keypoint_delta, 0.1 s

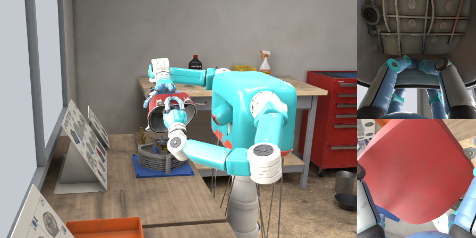R -27 342 1440, 20 61 -77, 97 -3 23, 126, tips 0 -90 112, 89 0 112, 0 90 112, -90 0 112. L -15 305 1367, -16 -55 82, -76 59 25, 2, tips 0 7 121, 8 0 123, 0 -9 122, -8 0 122. Base. Camera 1469, 1 26 96, 100 -3 0

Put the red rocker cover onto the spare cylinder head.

R502505493500501500500501499t500500500i500500500m500500500r500500500 L500500501504495498497501500t500475479i461500460m500538460r537500462 B500500500
